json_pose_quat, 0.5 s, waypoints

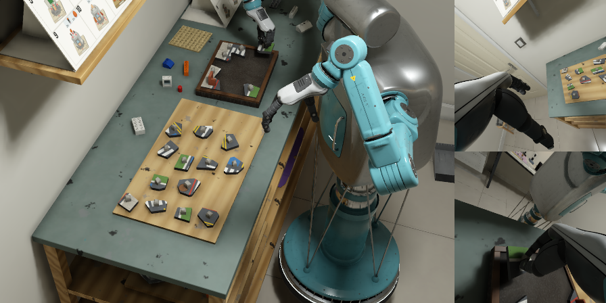R 223 -492 88, 0 0 -100, -41 91 0, 2, tips 15 35 124, 16 60 125, 6 44 73. L 388 310 475, 0 0 -100, -100 0 0, 96, tips 15 12 123, 21 -106 124, 4 -106 125. Base. Camera 781 1353 1509, -16 -68 -72, -98 21 2
{"right": {"position": [0.223, -0.492, 0.088], "rotation": [0.001, -0.207, 0.978, 0.001], "gripper": 0.002, "thumb": [0.015, 0.035, 0.124], "index": [0.016, 0.060, 0.125], "middle": [0.006, 0.044, 0.073]}, "left": {"position": [0.388, 0.310, 0.475], "rotation": [0.001, 0.707, -0.707, -0.001], "gripper": 0.096, "thumb": [0.015, 0.012, 0.123], "index": [0.021, -0.106, 0.124], "middle": [0.004, -0.106, 0.125]}, "base": [0.000, 0.000, 0.000]}

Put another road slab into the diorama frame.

{"right": {"position": [0.224, -0.492, 0.064], "rotation": [-0.003, -0.196, 0.981, -0.005], "gripper": 0.000, "thumb": [0.015, 0.037, 0.124], "index": [0.015, 0.058, 0.125]}}
